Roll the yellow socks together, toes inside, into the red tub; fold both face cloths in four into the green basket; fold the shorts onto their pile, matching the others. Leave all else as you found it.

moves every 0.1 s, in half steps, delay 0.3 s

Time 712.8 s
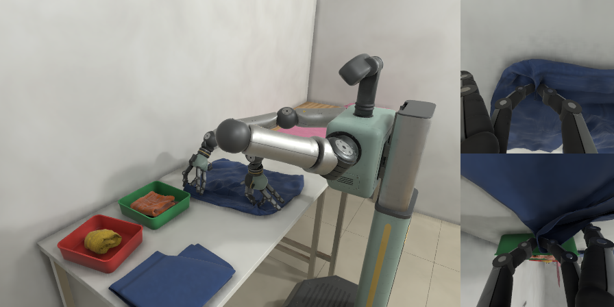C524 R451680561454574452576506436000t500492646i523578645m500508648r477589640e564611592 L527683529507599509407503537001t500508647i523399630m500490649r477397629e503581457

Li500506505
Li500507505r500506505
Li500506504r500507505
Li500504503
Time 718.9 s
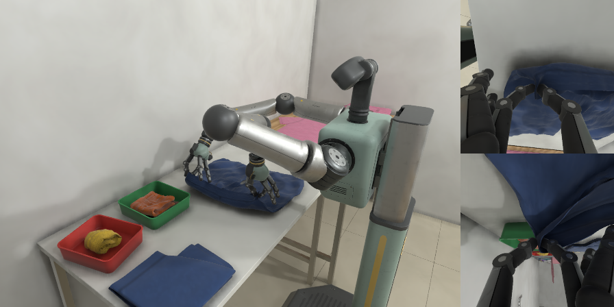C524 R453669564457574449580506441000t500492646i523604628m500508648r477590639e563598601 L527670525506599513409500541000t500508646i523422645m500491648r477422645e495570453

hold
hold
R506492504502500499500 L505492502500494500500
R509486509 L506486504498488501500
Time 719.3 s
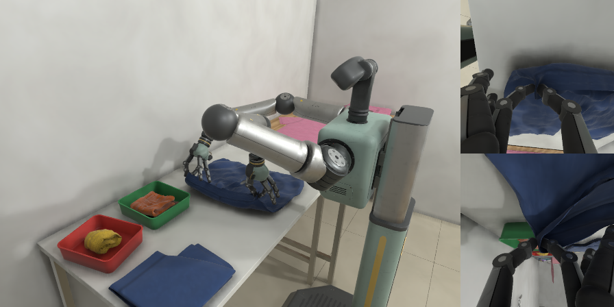C524 R453669564457574449580506441000t500492646i523604628m500508648r477590639e563598601 L527670525506599513409500542000t500508646i523422645m500491648r477422645e494570453

R512482514504500498500 L507484505498486501500
R513482516504498496500 L510482506498484501500
R512480514 L511478508496482502500
R512478514504500498500 L509478509496482502500
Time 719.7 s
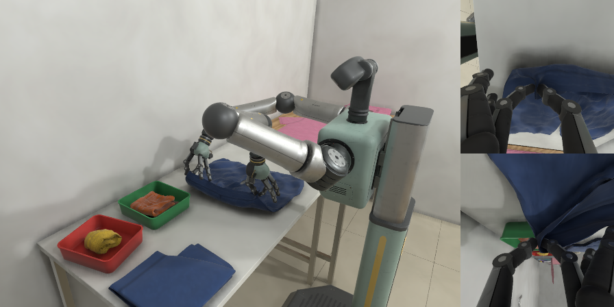C524 R454667566458575450580506441000t500492646i523604628m500508648r477590639e564595602 L527668526505599512406500535000t500508646i523422645m500491648r477422645e495568454

R514478520505500497500 L511476508497480499500
R515476521506498495500 L511476508497478499500
R515474521506498495500 L511474508496476502500
R514474520507500496500 L512474510496476502500
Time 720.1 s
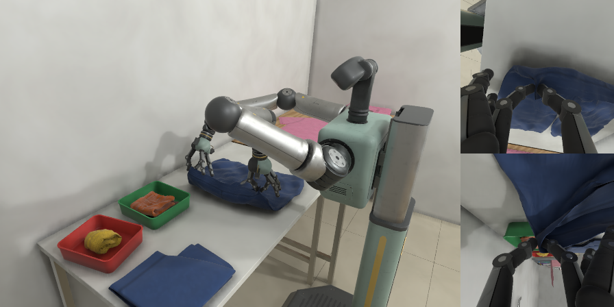C524 R456663570460578452581506442000t500492646i523604628m500508648r477590639e565591602 L529663528503599511402501521000t500508646i523422645m500491648r477422645e497565457

R517472520507500496500 L514472511496476502500
R518472522504498496500 L514472511496476502500e515476517
R516470523504498496500 L513470512498472501500e517476516
R515470521505500497500 L513472512497470499500
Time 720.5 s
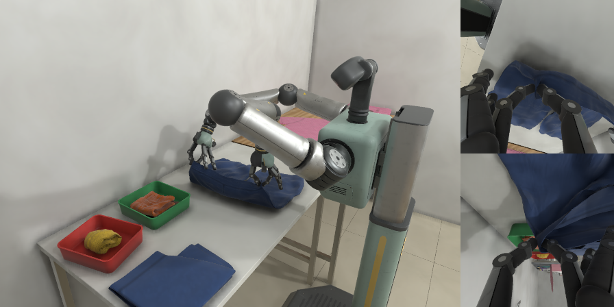C524 R458659574463581455582506443000t500492646i523604628m500508648r477590639e566587602 L531659529501600509400500505000t500508646i523422645m500491648r477422645e498562460

R516470519506500499500 L513470513498466501500
R517472520506500499500 L514470515500464500500
R517470520 L515470517500462500500
R516470519504500500500 L515472517500462500500
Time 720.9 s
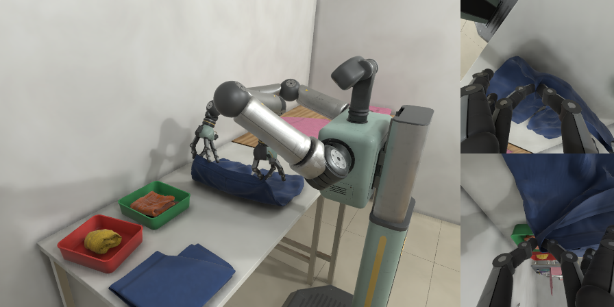C524 R462652579465584459582506443000t500492646i523604628m500508648r477590639e568581602 L533652532498600506402500480000t500508646i523422645m500491648r477422645e503556464

R516470519 L515472517500464500500
R516470519504500500500 L514472515500466500500e516484514
R515474517 L515474512500466500500e517484512
R514474515504502500500 L513474513500468500500e513488513
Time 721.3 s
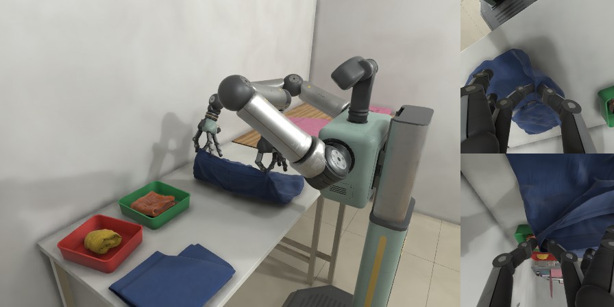C524 R465647583466585461582508444000t500492646i523604628m500508648r477590639e570577603 L536646536497600506410500456000t500508646i523422645m500491648r477422645e505553467

R513474516 L513476512500470500500e510490515
R513476516504500498500 L513478512500472500500e510490515
R512480514 L513480512500474500500
R512480510503500501500 L512480510500476500500
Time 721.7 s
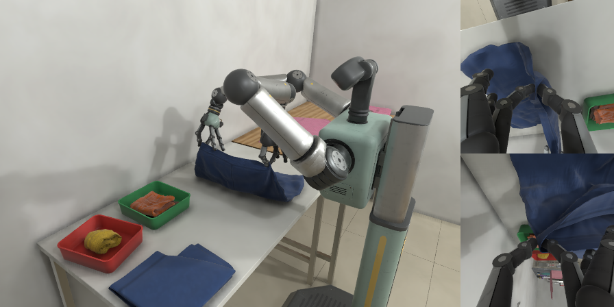C524 R467641587465587464582509443000t500492646i523604628m500508648r477590639e573573604 L538641539496600505424500435000t500508646i523422645m500491648r477422645e508550470

R510482511503500501500 L510482506500478500500
R509484509503500501500 L508486507500482500500
R506490504 L506492504500490500500
hold
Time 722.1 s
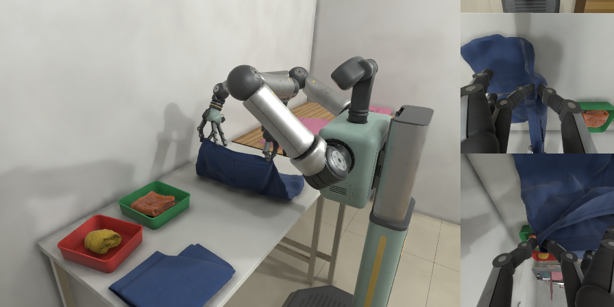C524 R469637590466587466582510444000t500492646i523604628m500508648r477590639e575569604 L540637541495600504438500421000t500508646i523422645m500491648r477422645e511548473

hold
hold
hold
hold
